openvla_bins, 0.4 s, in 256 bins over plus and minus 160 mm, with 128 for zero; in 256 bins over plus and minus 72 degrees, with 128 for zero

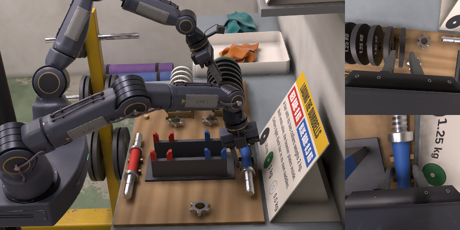R 225 140 1726, 27 84 47, 96 -22 -16, 45. L 156 -134 1942, 50 76 41, -5 50 -87, 29. Base. Camera 1853, -7 -87 -49

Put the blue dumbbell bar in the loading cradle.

128 128 128 128 128 128 5 128 128 128 128 128 128 68 128 128 128
